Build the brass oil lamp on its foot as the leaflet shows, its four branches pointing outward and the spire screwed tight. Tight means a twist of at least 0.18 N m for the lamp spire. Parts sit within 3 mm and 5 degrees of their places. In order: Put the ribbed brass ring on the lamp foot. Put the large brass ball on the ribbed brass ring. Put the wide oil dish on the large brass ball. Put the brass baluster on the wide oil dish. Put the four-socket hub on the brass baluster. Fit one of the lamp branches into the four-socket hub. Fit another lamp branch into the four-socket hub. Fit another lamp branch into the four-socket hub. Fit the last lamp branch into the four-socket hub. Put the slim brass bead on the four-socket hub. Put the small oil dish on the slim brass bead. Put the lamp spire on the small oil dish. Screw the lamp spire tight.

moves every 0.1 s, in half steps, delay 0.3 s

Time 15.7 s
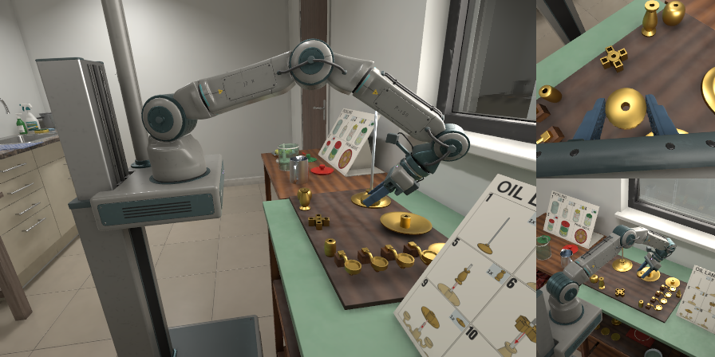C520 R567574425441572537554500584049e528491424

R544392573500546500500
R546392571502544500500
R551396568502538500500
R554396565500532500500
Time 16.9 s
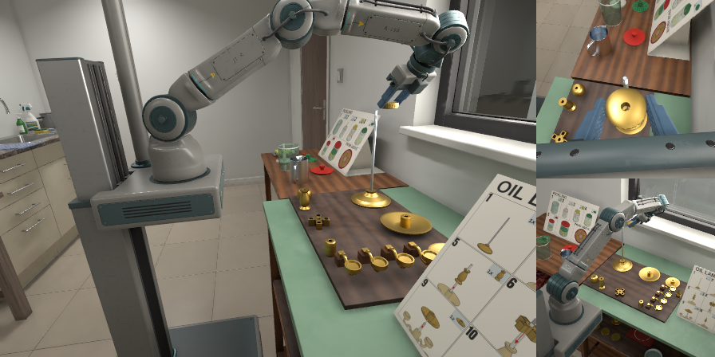C520 R590518463475571566593498538049e518466434

R493500513
R489504526
R481504543e490480531
R480504547
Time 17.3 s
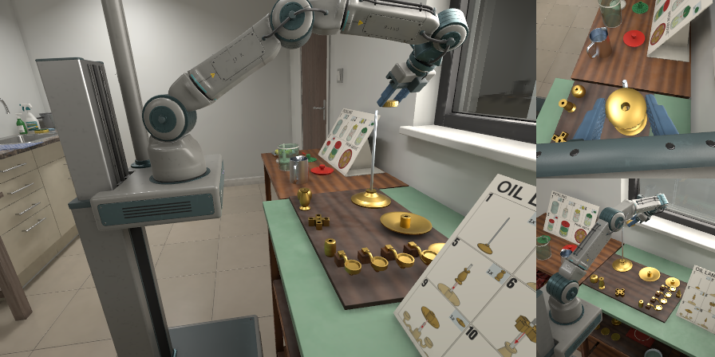C520 R590517464475571566593498537049e518466434

R482506541
R487506528
R493502513500498502500
R497500505
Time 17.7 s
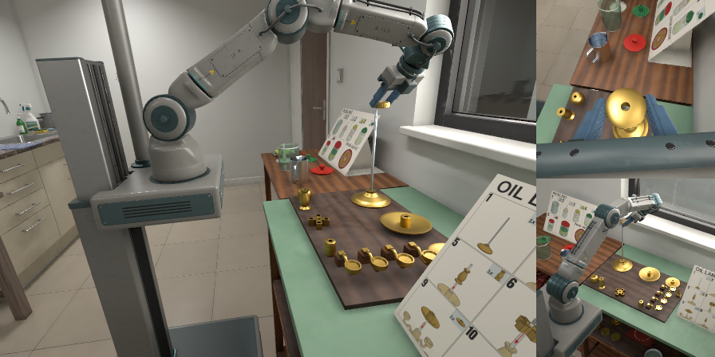C520 R587519472475571566593498538049e516463439

R500500500500500500500
hold
hold
hold
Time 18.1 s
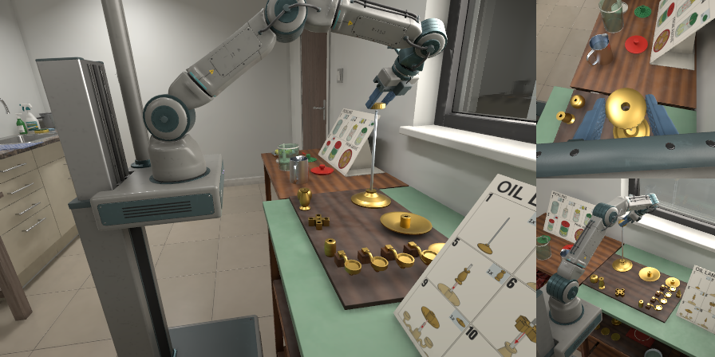C520 R586520475474571565592499538049e515462441

R500498500
R500500500
R500504500
R500508500
R498510500
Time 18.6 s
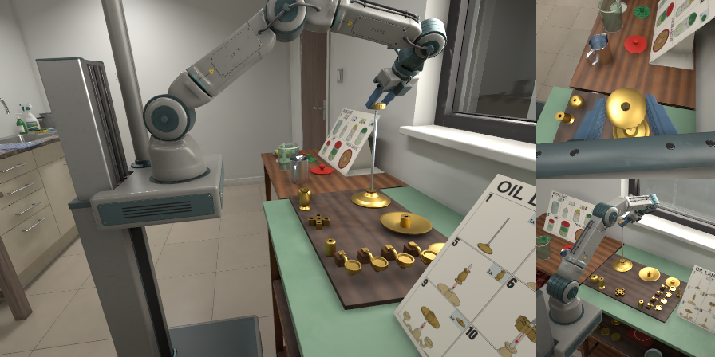C520 R586520475474571565592499538049e515461441

R498510500
R498510500
R500508500
hold
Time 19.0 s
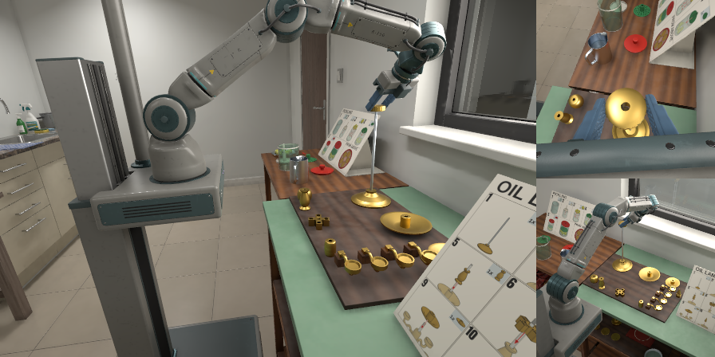C520 R586522475474571565593499538049e515462441

hold
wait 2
R500526498
R500556498
R500582498
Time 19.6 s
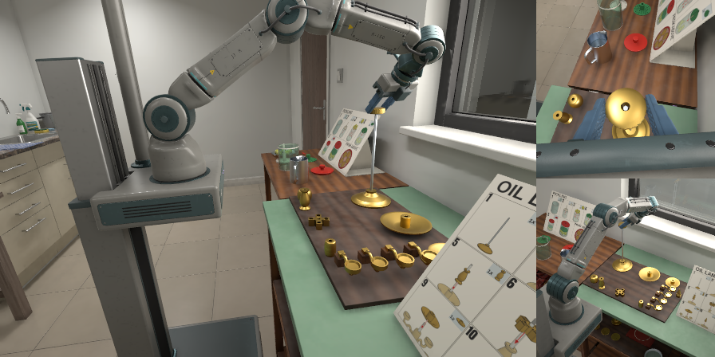C520 R586523475474571565592499538049e515462441

R500590500
R500598500
R500600500
R500598498
